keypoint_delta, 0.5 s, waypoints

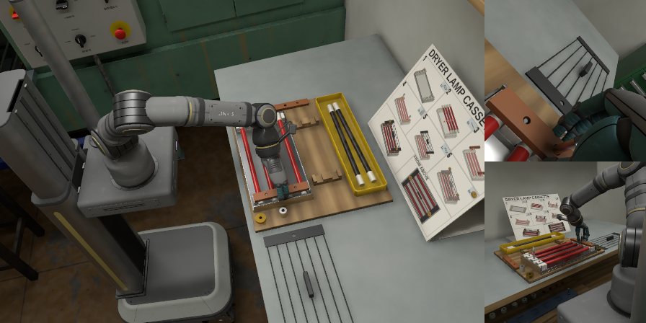R -23 950 650, 0 100 1, 18 1 -98, 19, tips 12 23 104, 20 54 105, 5 55 105. Base. Camera 1009, -11 78 62, 99 13 0

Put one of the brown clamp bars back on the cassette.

R500490501498500502501499493t500499500i500502500m500502500 B500500500
